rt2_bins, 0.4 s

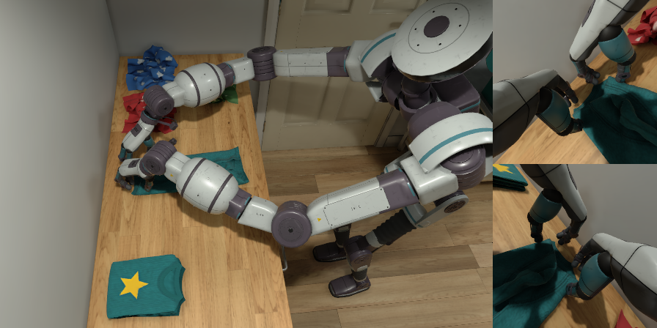R 936 -245 843, -1 0 -100, 91 41 -1, 42, tips 21 27 153, 30 89 155, 6 89 154. L 949 -128 845, 1 0 -100, -90 43 0, 42, tips 21 -27 153, 30 -89 155, 6 -90 154. Base. Camera 801 720 2019, -17 -59 -79, -98 20 5

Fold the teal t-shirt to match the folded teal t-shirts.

0 128 128 119 128 128 128 165 128 128 128 128 128 128 128 128 128 128 128 118 128 128 128 165 128 128 128 128 128 128 128 128 128 128 128 128
